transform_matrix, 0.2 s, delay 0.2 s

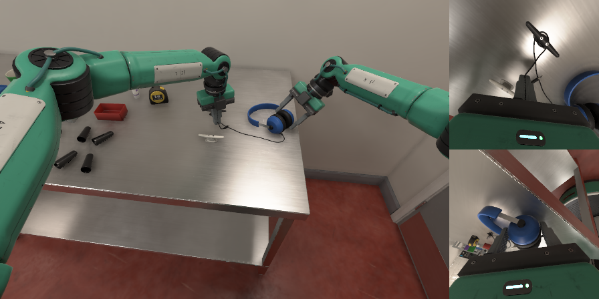R 748 -209 889, -7 58 -81, -74 -57 -34, 69. L 726 36 894, 1 -1 -100, 42 -91 1, 1. Camera 136 0 1400, 67 1 -75, 1 -100 0
right matrix: 0.664 -0.744 -0.074 0.748 -0.580 -0.574 0.577 -0.209 -0.472 -0.340 -0.813 0.889; gripper: 0.069
left matrix: 0.909 0.416 0.005 0.726 0.416 -0.909 -0.009 0.036 0.001 0.011 -1.000 0.894; gripper: 0.001

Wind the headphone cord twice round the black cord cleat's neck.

right matrix: 0.663 -0.745 -0.073 0.748 -0.582 -0.574 0.576 -0.208 -0.471 -0.339 -0.814 0.889; gripper: 0.060
left matrix: 0.984 -0.176 0.001 0.747 -0.176 -0.984 -0.007 0.101 0.002 0.006 -1.000 0.881; gripper: 0.000
